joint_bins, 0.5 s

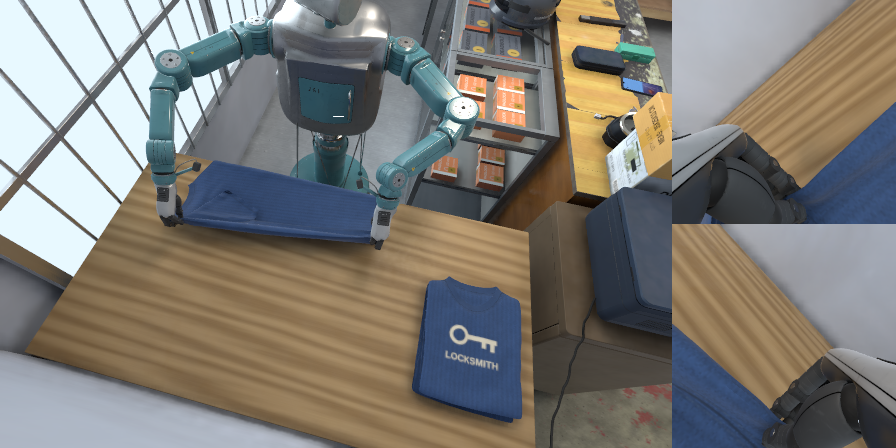R joints 103 46 -104 65 85 -43 20, 692 -363 82, 0 0 -100, 100 7 0, 1, tips 14 35 125, 22 51 126, 3 51 128. L joints 101 43 -99 88 58 -59 60, 650 246 83, 0 0 -100, -100 -7 0, 0, tips 15 -35 125, 22 -50 126, 6 -50 125. Torso joints 228. Base. Camera 1151 172 1045, -49 -5 -87, -17 98 4

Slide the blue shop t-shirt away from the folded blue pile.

128 127 128 126 129 128 127 0 128 128 128 128 128 128 128 128 128 128 128 128 128 128 128 128 0 128 128 128 128 128 128 128 128 128 128 184 120 128
